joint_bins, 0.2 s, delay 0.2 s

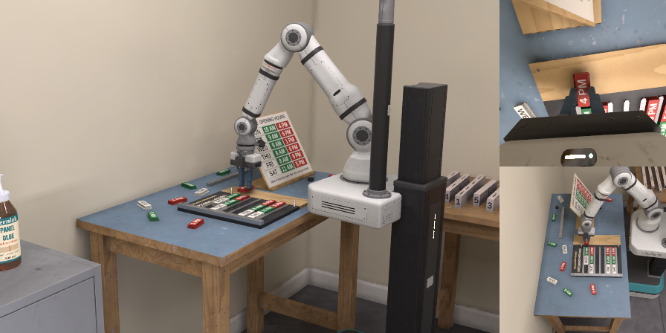R joints -19 33 122 1 25 -75, 476 145 47, 0 1 -100, -100 -7 0, 23. Torso joints 545. Base. Camera -1015 1860 669, 63 -74 -24, -76 -65 0

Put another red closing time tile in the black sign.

128 128 128 128 128 128 0 128 128 128 128
